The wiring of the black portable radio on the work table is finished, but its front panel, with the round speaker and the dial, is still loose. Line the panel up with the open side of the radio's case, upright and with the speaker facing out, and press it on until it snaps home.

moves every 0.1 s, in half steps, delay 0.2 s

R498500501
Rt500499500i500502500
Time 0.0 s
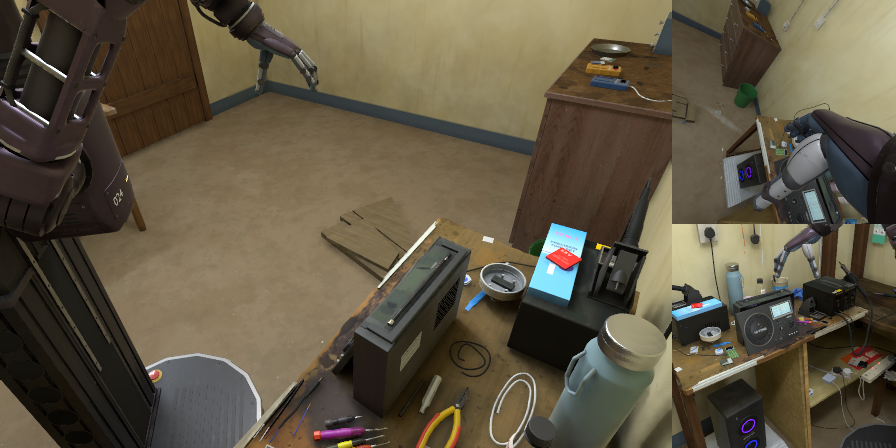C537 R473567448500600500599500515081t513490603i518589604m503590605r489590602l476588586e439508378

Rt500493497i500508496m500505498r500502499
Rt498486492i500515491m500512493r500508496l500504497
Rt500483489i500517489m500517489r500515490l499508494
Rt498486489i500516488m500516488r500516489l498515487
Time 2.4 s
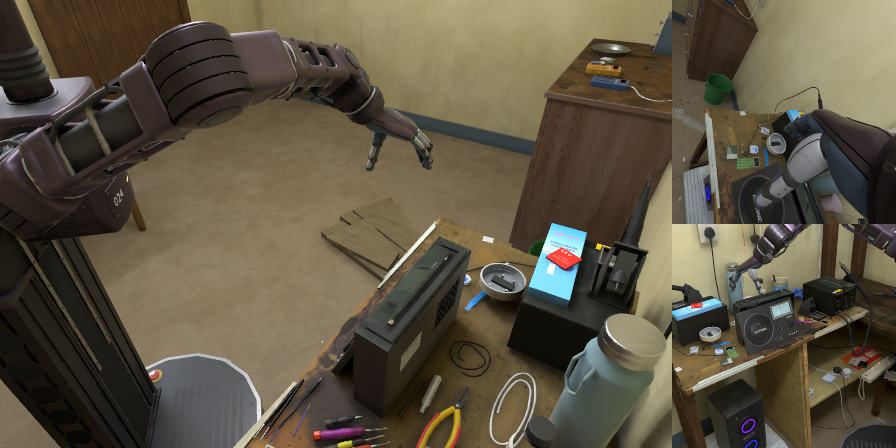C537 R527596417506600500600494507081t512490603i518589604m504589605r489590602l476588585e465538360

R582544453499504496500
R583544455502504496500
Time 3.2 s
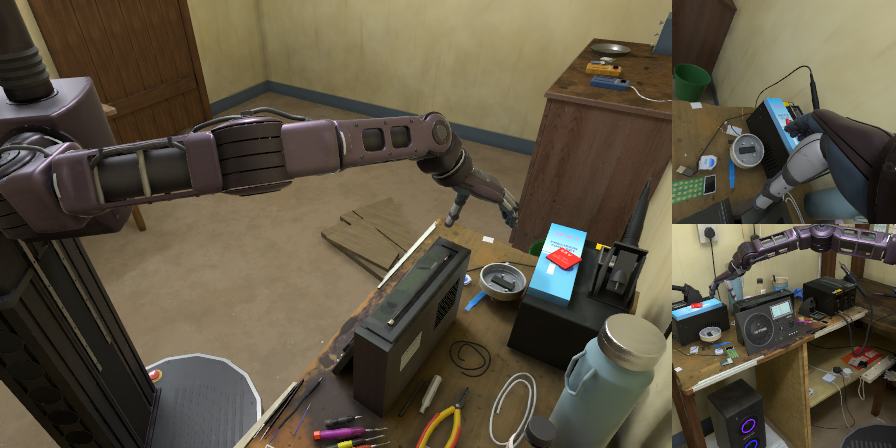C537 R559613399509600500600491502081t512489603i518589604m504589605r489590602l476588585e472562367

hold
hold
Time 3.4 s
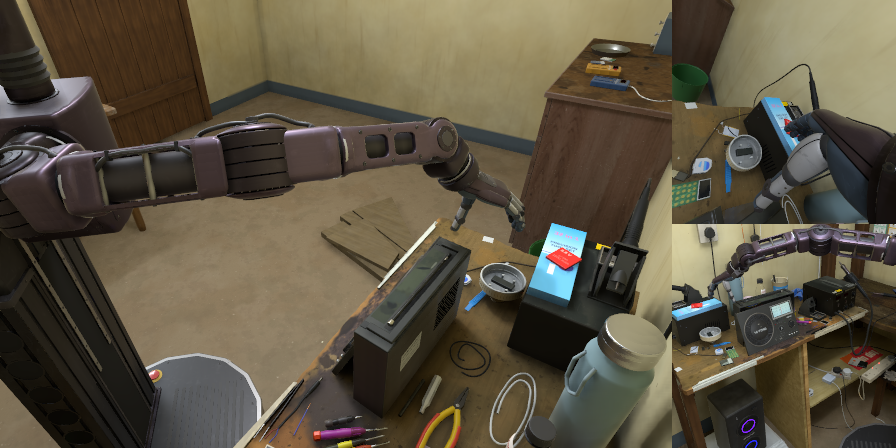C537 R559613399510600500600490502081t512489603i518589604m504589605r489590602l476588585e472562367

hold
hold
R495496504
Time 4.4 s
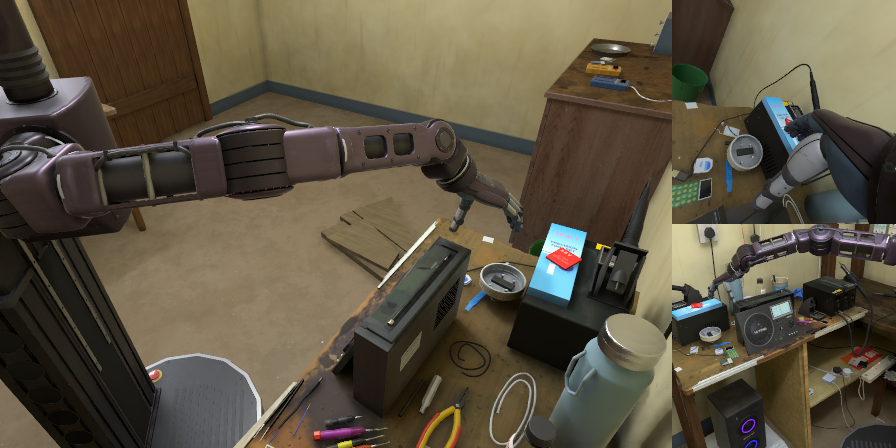C537 R559617399510600500600490502081t512489603i518589604m504589605r489590602l476588585e472564368

R485536513
R482516516
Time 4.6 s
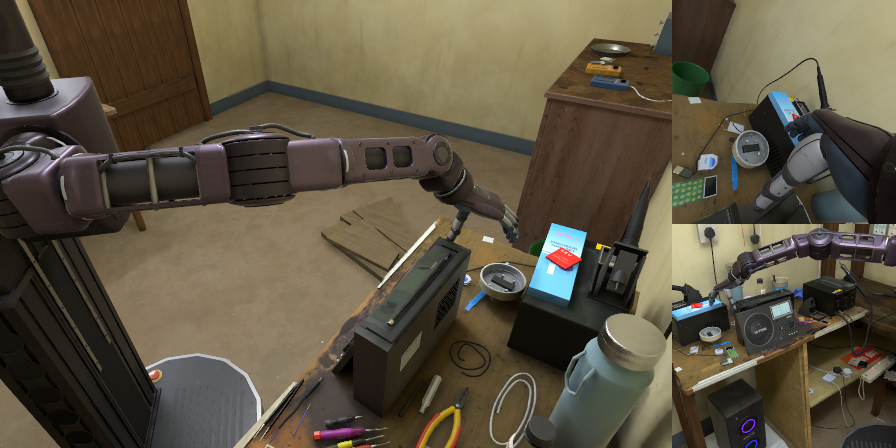C537 R559623400510600500600490502081t512489603i518589604m504589605r489590602l476588585e472567368

R479502515
R479494515
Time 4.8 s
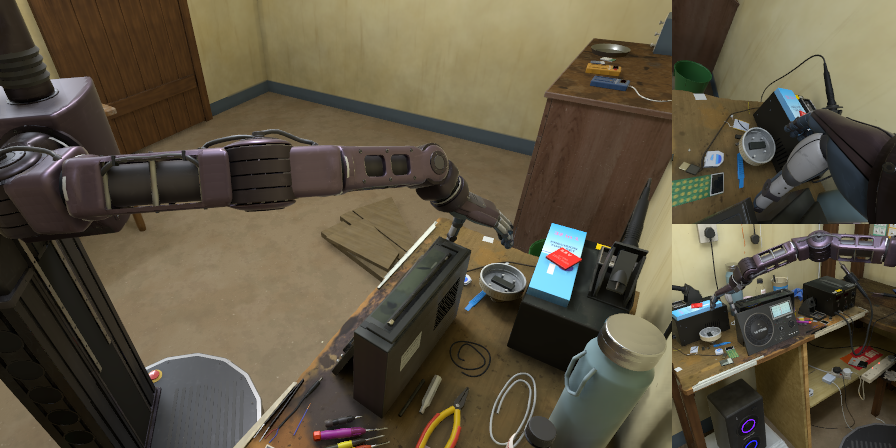C537 R557625402510600500600490503081t512489603i518589604m504589605r489590602l476588585e472567368

R476490518
R472488520e498484487
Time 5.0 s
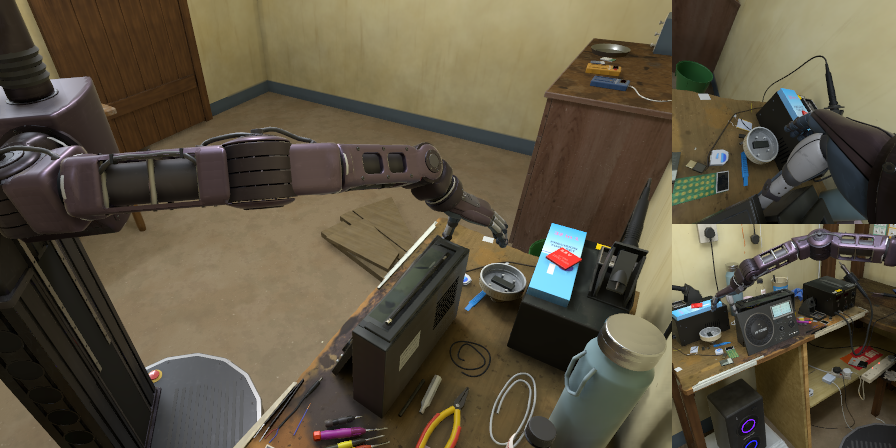C537 R555625403510600500599490503081t512490603i518589604m504589605r489590602l476588585e472565367

R471488521
R471490521
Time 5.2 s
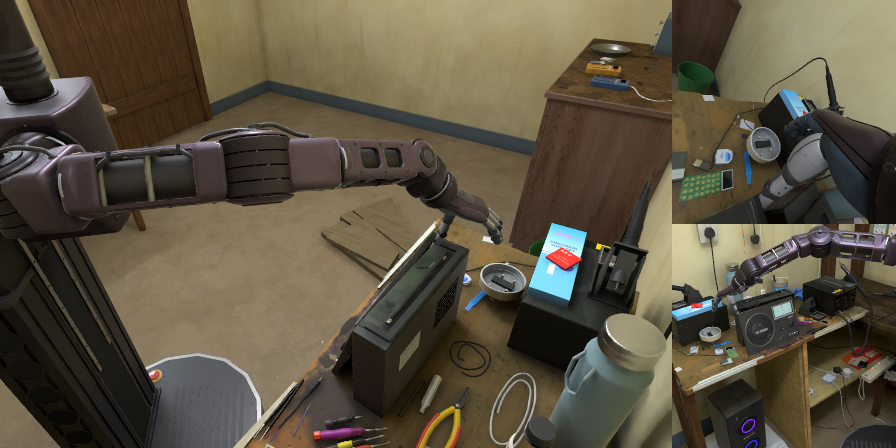C537 R553624405510600500599490503081t512490603i518589604m504589605r489590602l476588585e472563366

R475492516
R479494512
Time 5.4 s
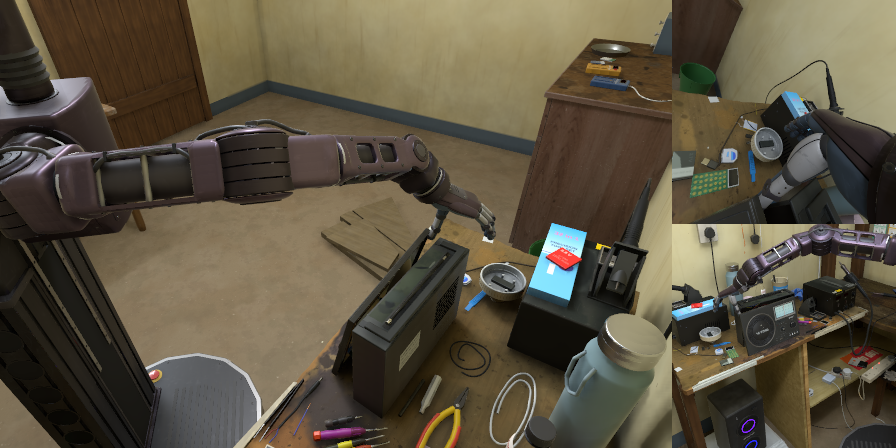C537 R550623407510600500599490503081t512490603i518589604m504589605r489590602l476588585e472562365

R489496508
R494498505
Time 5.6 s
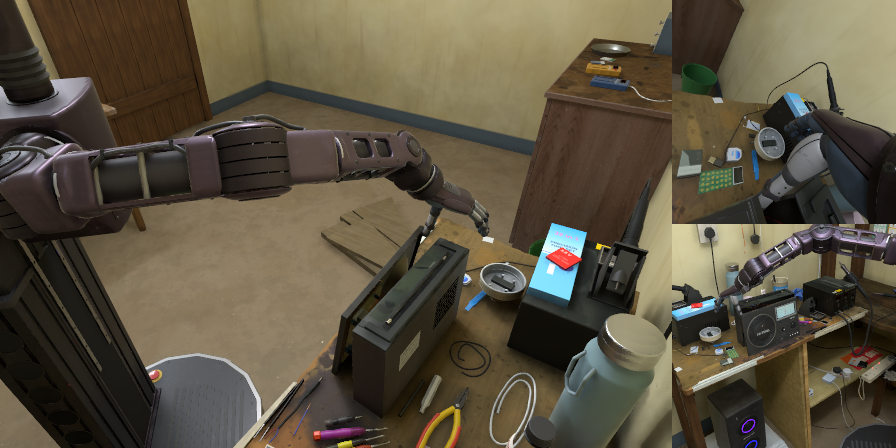C537 R548622408510600500599490503081t512490603i518589604m504589605r489590602l476588585e472560364

hold
hold
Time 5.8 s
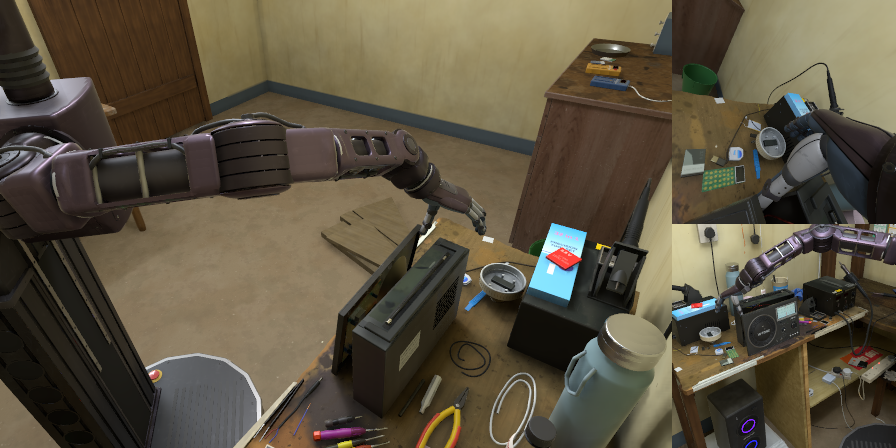C537 R548622408510600500599490503081t512490603i518589604m504589605r489590602l476588585e472560364

hold
R495498504
R492498506
R490498507
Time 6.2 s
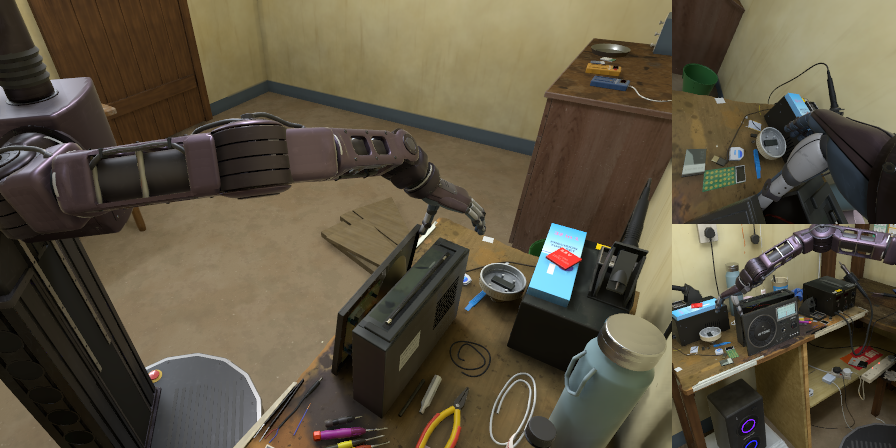C537 R547622408510600500600490503081t512490603i518589604m504589605r489590602l476588585e472560364

R492498506
R494498505
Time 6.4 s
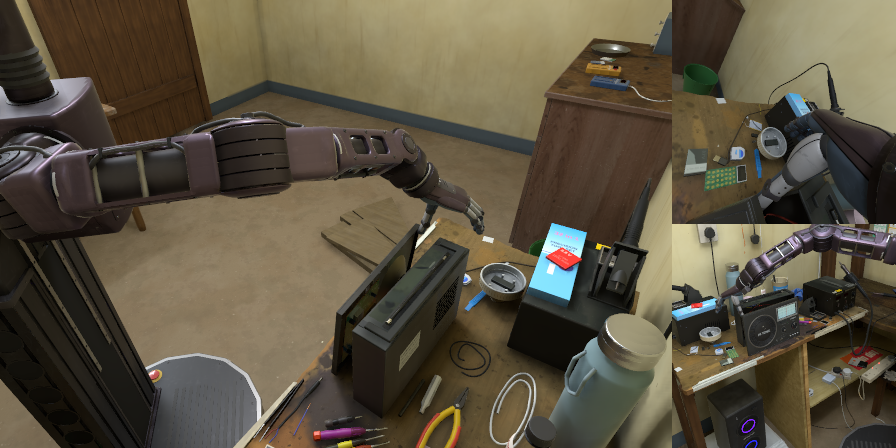C537 R547622409510600500600490503081t512490603i518589604m504589605r489590602l476588585e472559364

R494498505
R492498506
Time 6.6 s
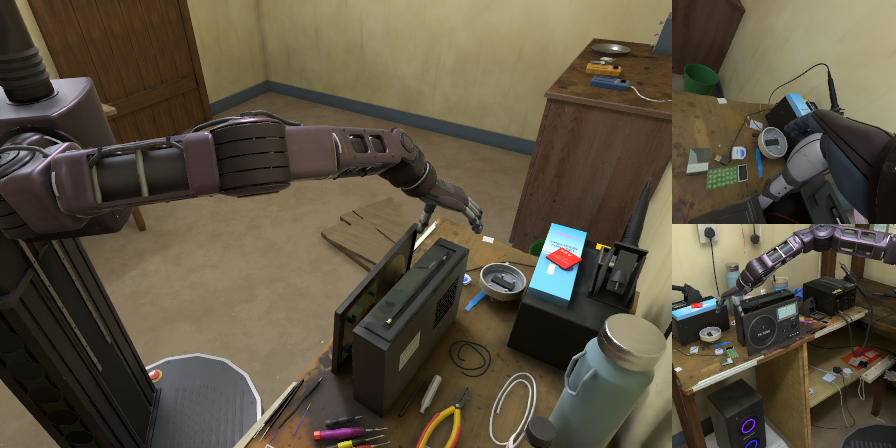C537 R546622409510600500600490503081t512490603i518589604m504589605r489590602l476588585e472559364

R492498506
R494498505
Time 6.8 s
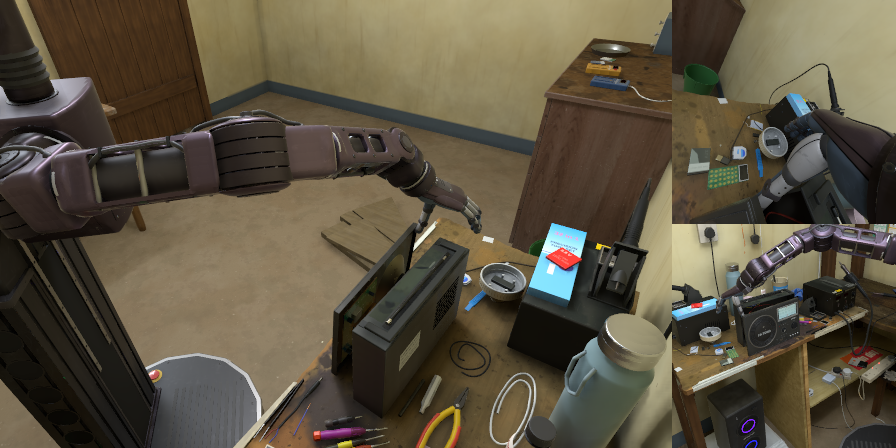C537 R546622410510600500599490503081t512490603i518589604m504589605r489590602l476588585e471559364

R494498505
hold
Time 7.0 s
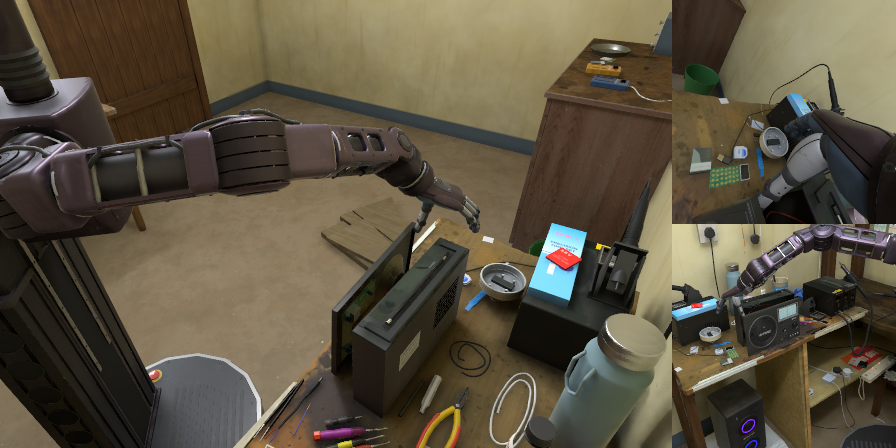C537 R545622410510600500599490503081t512490603i518589604m504589605r489590602l476588585e471559364

hold
hold
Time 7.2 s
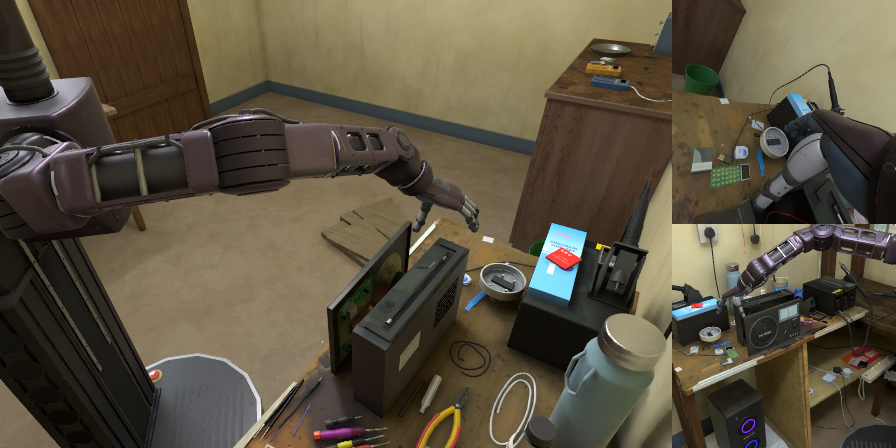C537 R545622410510600500600490502081t512490603i518589604m504589605r489590602l476588585e471558364

hold
hold
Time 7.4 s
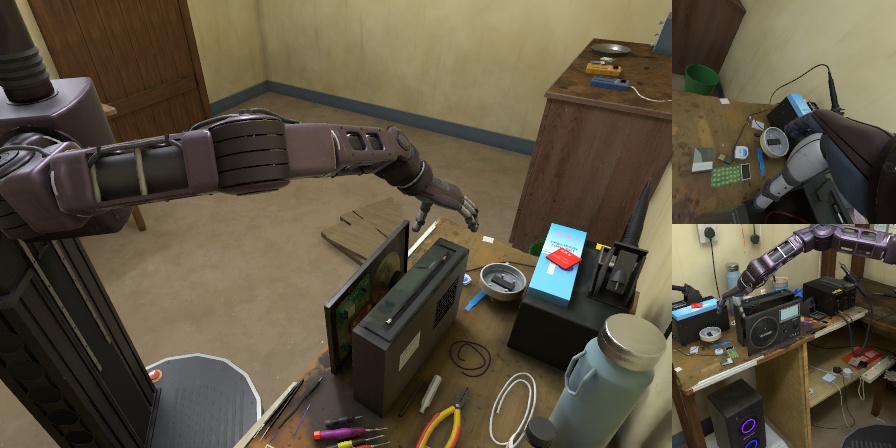C537 R545622410510600500600490503081t512490603i518589604m504589605r489590602l476588585e471558364

R498482501t500510502i500494502m500492500r500490500l500497502
R496466498499502498500t500513501i500490501m500488499r500487500l501494504
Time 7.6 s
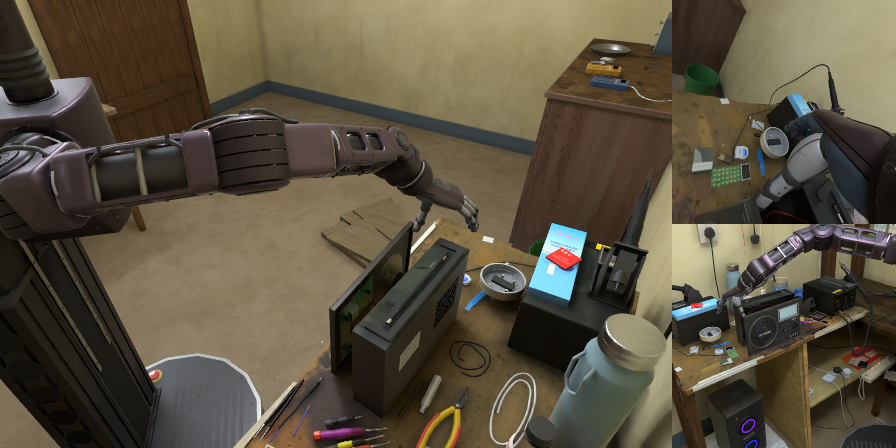C537 R545622410510600500600490503081t512490603i518589604m504589605r489590602l476588585e471558364

R483454490499506498500t500512501m500489500r500487500
R465458479500514497500i500489500m500488500r500487500l500495503
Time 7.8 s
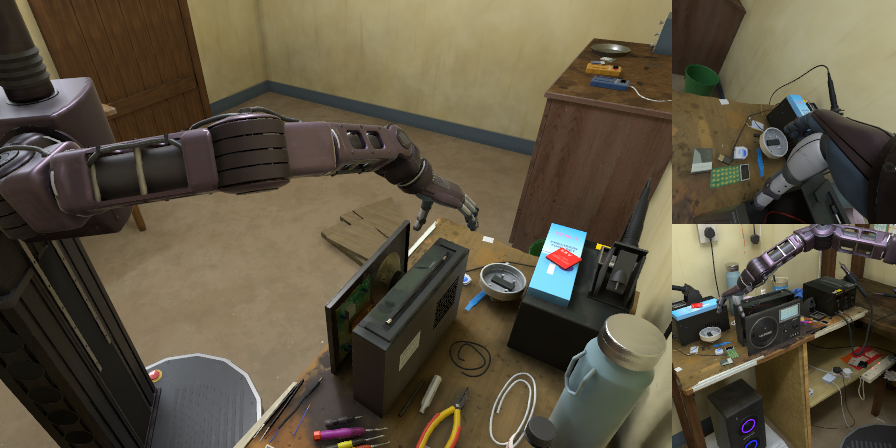C537 R545619410510600500599490502074t512496604i518584606m504582605r490582602l476585587e471557363

R435476461499524496500t500504499i500489500m500488500r500487500l500492503e487464448
R411494446497534492500t500503498i500488500m500488500r500489500l500490503e483470436
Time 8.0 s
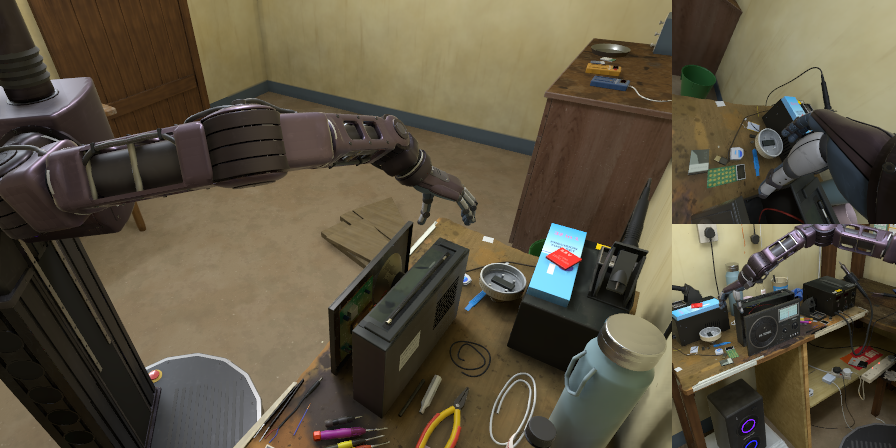C537 R542615408511599500599489498061t513504606i518578605m504576605r490575602l477582589e470553361

R398504441497540492500t500508499i500489500m500495500r500495500l500488502e484480440
R396508442499540491500t500511500i500496500m500495500r500497500l500491500e481472457
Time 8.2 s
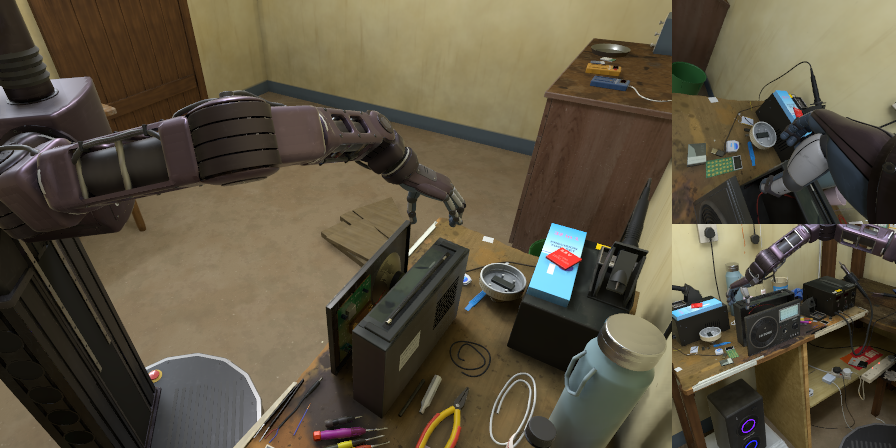C537 R534614403513599498598487487051t512505605i517570606m504568605r490566602l477574592e468549354

R395510440499542491500t500501500m500499500e482468471
R402510443498538494500t501511499i500493499m500494499e482460488
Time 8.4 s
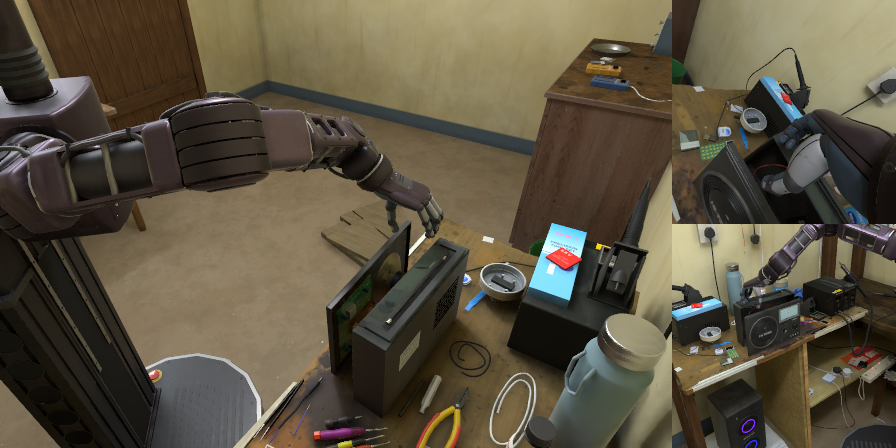C537 R524615397516599496595484474042t512511604i517564606m504565605r490565602l477567593e467547349

R435506461498526497500t500503500i500498500m500499500e488470497
R471502484497512500500t501517497i500491498m500495499
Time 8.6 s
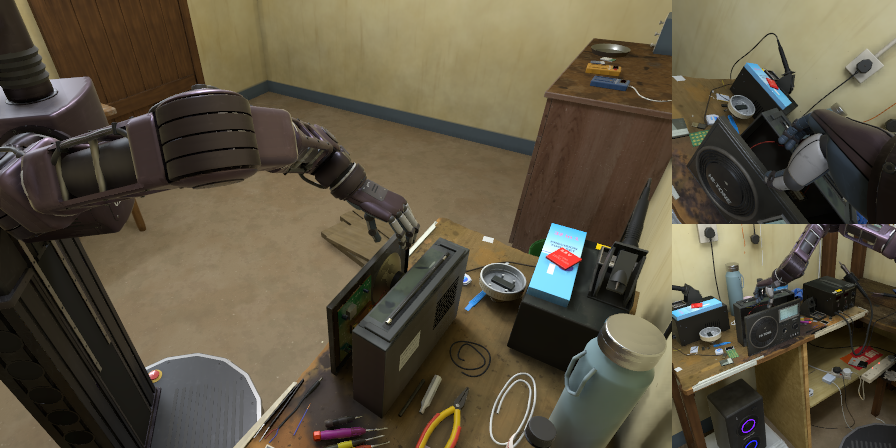C537 R514616391518598493590481462039t513513604i517564605m504563605r490564602l477565592e465543347

Rt500499500i500502500m500501500
hold
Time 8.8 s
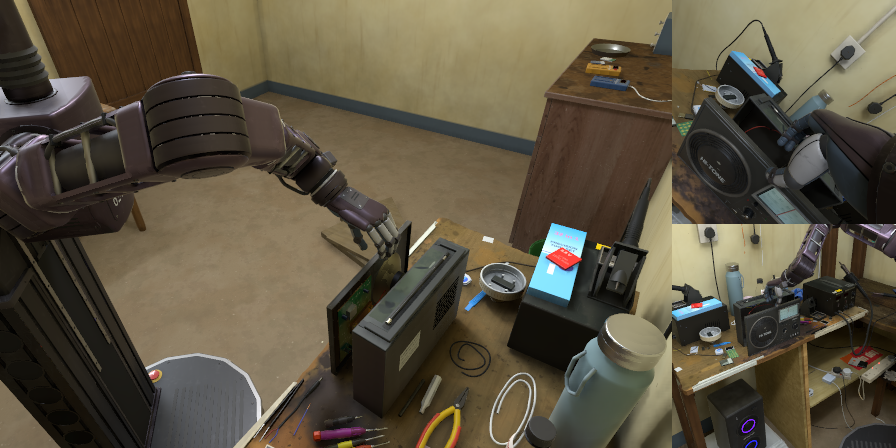C537 R511616388519598492588480458030t513519604i517560605m504562605r490563602l477565592e464542347

Rm500502501
R498506501t500503501i500496501m500496501r500495500l500496500
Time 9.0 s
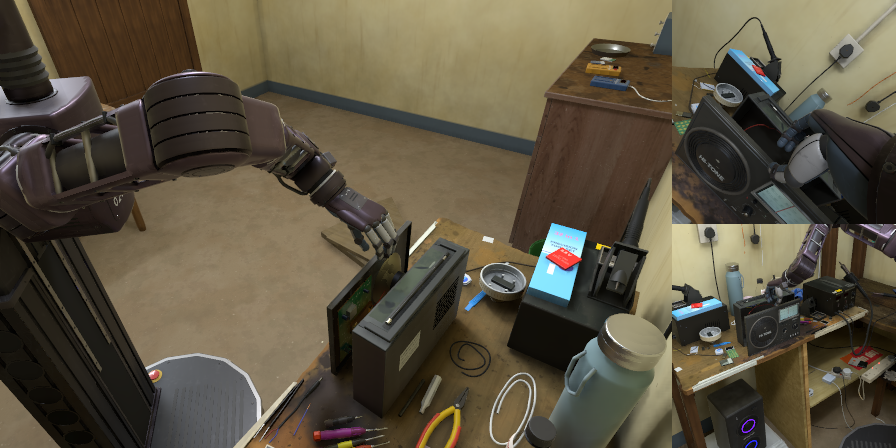C537 R511616388518598491588480457030t513519604i517561605m504562605r490563602l477565592e464541348

R498520501t500504500i500496500e503498515
R498534501t500505500i500495500m500495500l500496500e506500523
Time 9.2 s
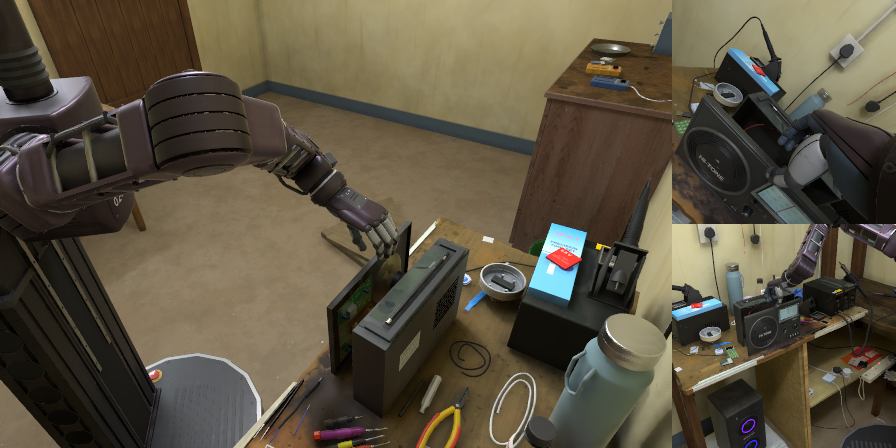C537 R511616388518598491588480457032t513517604i517562605m504562605r490562602l477564592e464542348

R498538501t500505500i500494500m500494500r500495500l500496500
R498530501m500494500l500496500
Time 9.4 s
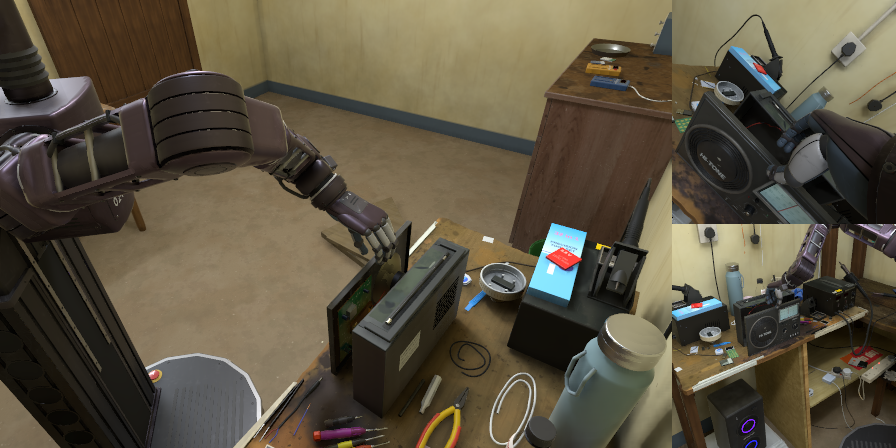C537 R511620388518598491588480457025t513521604i517558605m504558606r490559602l477561592e465542350

Rt500504500i500494500m500494500r500496500l500495500
Rt500504500i500494500m500494500r500496500l500495500
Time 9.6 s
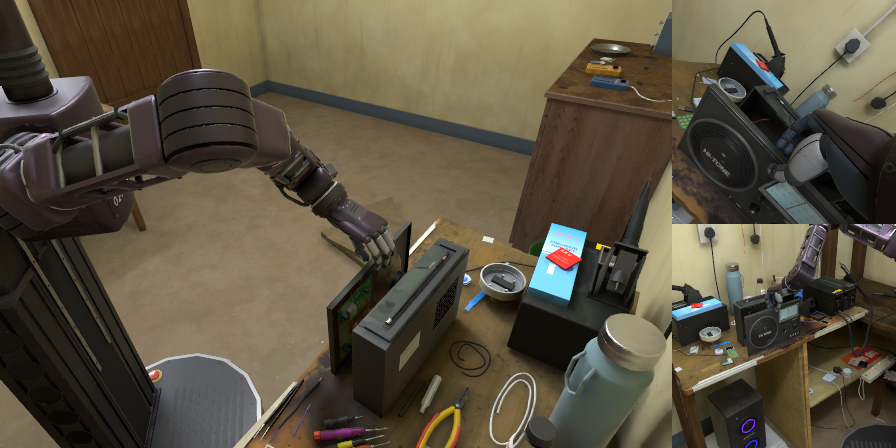C537 R511623388518598491588480457018t513524604i517554606m504554606r490556602l477559592e466543351

Rt499504500i500494500m500494500r500496500l500495500
Rt499504500i500494500m500494500r500496500l500494500
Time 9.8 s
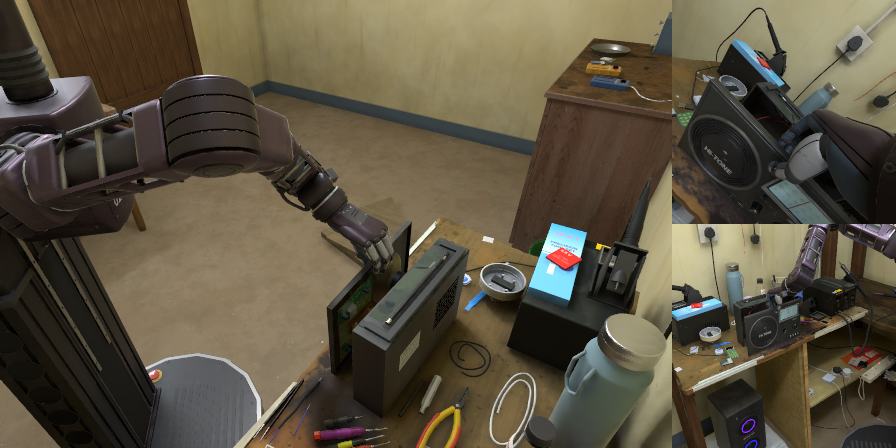C537 R511624388518598491588480457013t513525604i517551606m504551606r490554602l477556592e466544351

Rt500504500i500493500m500494500r500495500l500494500
Rt500501499i500497499m500499499r500492500l500492500
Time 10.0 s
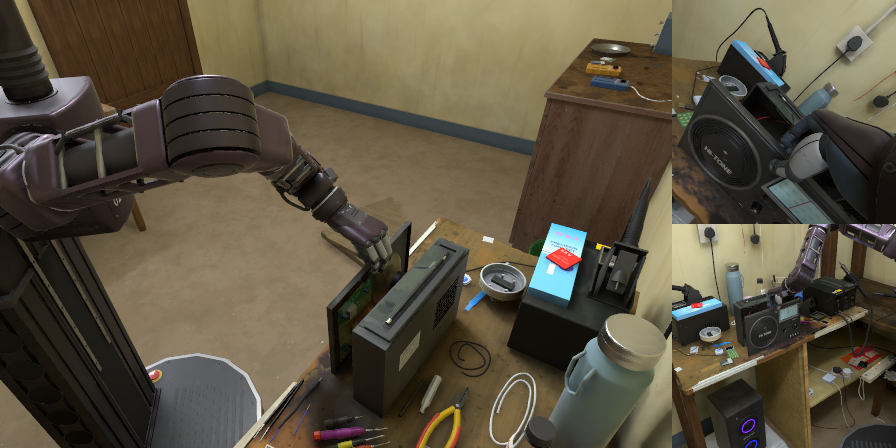C537 R511624388518598491588480457008t513527605i518548606m504547606r490551602l477552592e466544351

Rt501508497i500494497m500499498r500491500l500492500
Rt502516494i499492496m500498498
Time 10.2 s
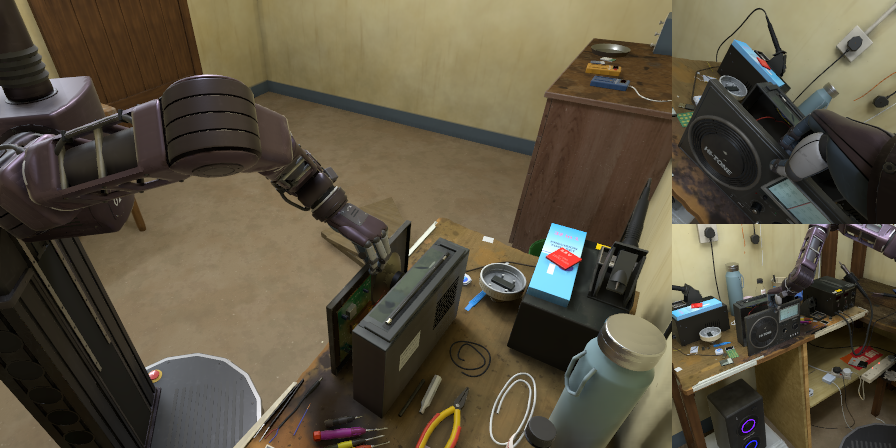C537 R511623388518598491588480457006t513527605i518547607m504544606r489548602l477548592e466544351

R498500501t502519493i499491496m500497498
Rl501498499
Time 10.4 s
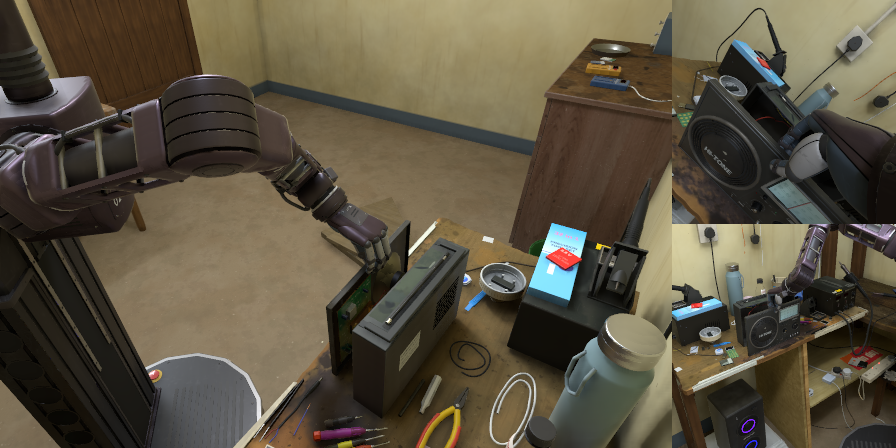C537 R511624388518598491588480457004t513528604i518546605m504544604r489543602l476544592e466544351

Rr501497499l502497499
Rt501516494m500499500
